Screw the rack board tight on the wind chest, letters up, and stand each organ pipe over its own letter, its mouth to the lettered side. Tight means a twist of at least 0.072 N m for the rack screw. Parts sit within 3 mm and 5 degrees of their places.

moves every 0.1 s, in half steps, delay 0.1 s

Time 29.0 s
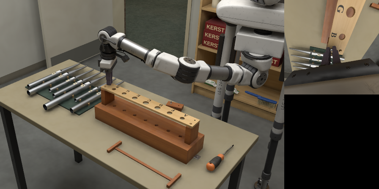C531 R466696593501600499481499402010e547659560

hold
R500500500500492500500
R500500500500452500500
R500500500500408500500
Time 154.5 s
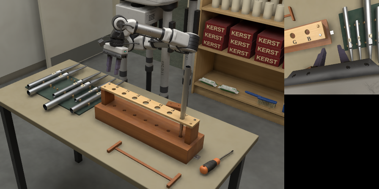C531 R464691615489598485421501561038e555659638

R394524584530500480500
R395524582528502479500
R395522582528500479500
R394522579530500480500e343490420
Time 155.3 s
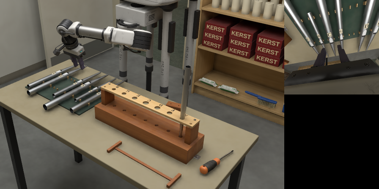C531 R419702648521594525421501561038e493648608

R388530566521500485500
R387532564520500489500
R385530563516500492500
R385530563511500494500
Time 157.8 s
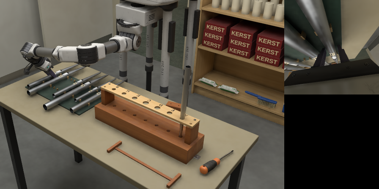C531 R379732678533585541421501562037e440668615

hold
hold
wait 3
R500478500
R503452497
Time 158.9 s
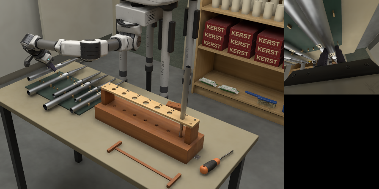C531 R385715675532586540421501562024e450657612

R601438427488500508500
R605442424484500513500
R606446422478500517500
R604446420473500519500
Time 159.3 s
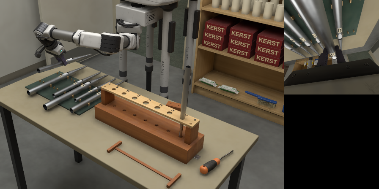C531 R406702659524592531421500561024e479647608

R603446419470500520500
R603446419469500522500e655486529
R603444419467500523500
R602442416467500523500
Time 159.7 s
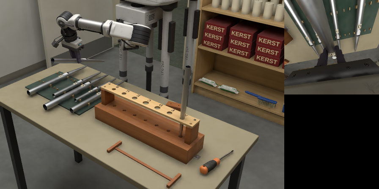C531 R427691643509599511421501561024e512643614

R602442416467500523500
R601442418469500524500
R602442416469500524500e635534586
R602440416466500525500e629526607
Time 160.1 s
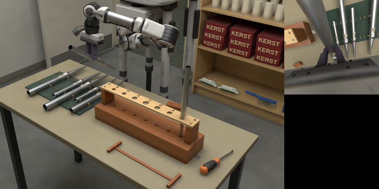C531 R449678626491599487421501561024e542650628

R603438417466500525500e614540607
R602438416466500525500e589566584
R600440414468498526500e567582564
R600440414468498526500
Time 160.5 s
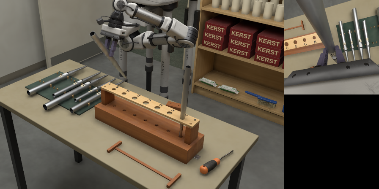C531 R470666608474590464421501561024e562662646

R600440414469500524500
R600438414469500524500
R599440411469498524500
R598442409471498523500
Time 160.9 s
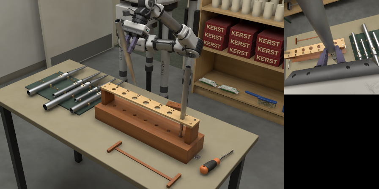C531 R491653590459573446420500561024e568678653

R597446406475500518500
R595450405481500516500
R589458398486500514500
R584464392490498509500
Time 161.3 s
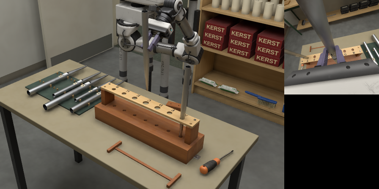C531 R512642571450558435420500560024e567683651

R574474383494498504500
R563484379
R550500389497500501500
R537514411
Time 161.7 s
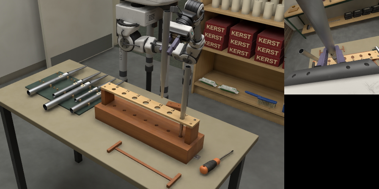C531 R526638550449554433420499560024e563677644

R520526447
R505530476
R496520494
R496506498
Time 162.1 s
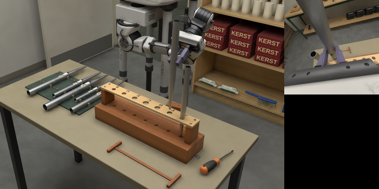C531 R532643537449554432420500560024e559677639

hold
hold
hold
hold
R498516499
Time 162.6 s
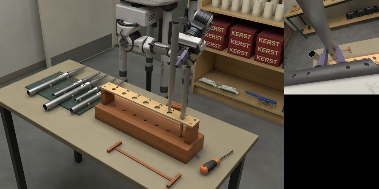C531 R532644537449554433420500560024e559677639

R498536499
R500560500
R500574500
R500580500
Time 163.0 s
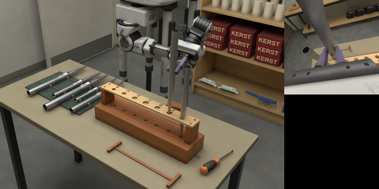C531 R531655537449554433420500560024e561686641

R500574500
R499558502503500499500
R499542502
R500526500500500500500
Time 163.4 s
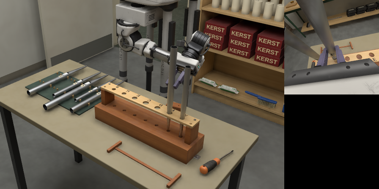C531 R531668537449554433420500560024e561695644

R500516500
R500508500
hold
hold
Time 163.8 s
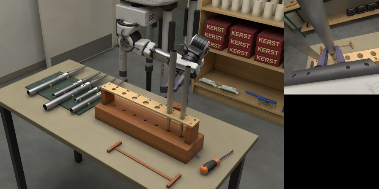C531 R531670537449553433420500560024e561697645

R500500500500500500500
hold
hold
hold
R500500500500500500513
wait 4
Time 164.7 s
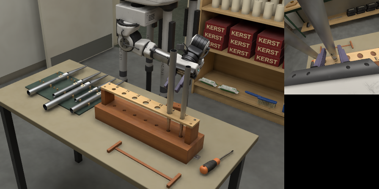C531 R531670537449553433420500560037e561697645

hold
hold
hold
R511502515
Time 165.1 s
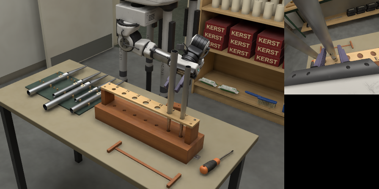C531 R531670537449553433420500560037e561697645

R520504536503500499505
R514504566
R493502586
R448504584504500495500
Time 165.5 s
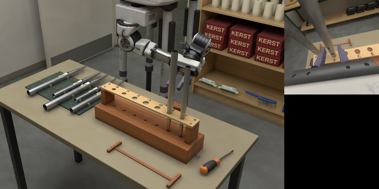C531 R534670547449554433420500560042e565702653

R406506571509500493500
R381510563515502489500
R377512562518502488500
R377514562522500483500
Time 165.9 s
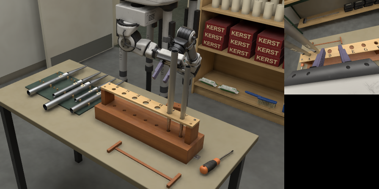C531 R514672562453562437420500560042e566700655

R380518565527500481500
R383522569531502478500
R388526573531502476500
R390530573532502474500
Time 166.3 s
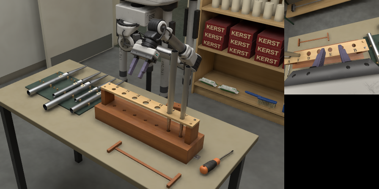C531 R490676576464579451420501560042e564686646

R391530576534500475500e466396447
R393532577533500477500e453392446
R396534580531500476500e440390447
R396538580531502476500e425394445
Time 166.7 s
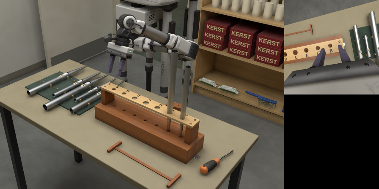C531 R467682593480594471420501560042e554663634

R397538581533502477500e409412438
R399536582533500477500e393438430
R399538582533500477500
R401538583533500477500e370484427
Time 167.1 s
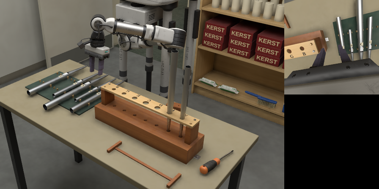C531 R446690610497600494420502560042e532648621

R403538583533500477500e364504431
R402538585533502477500
R402538585531502476500
R401538583531500478500
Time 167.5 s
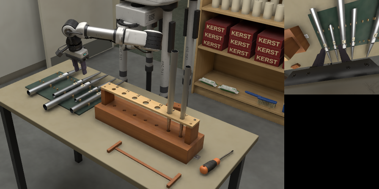C531 R425698627515597518421501561042e501649609

R401538583527500481500
R399538582524500484500
R399536582521500487500e368524504
R401536578515500491500
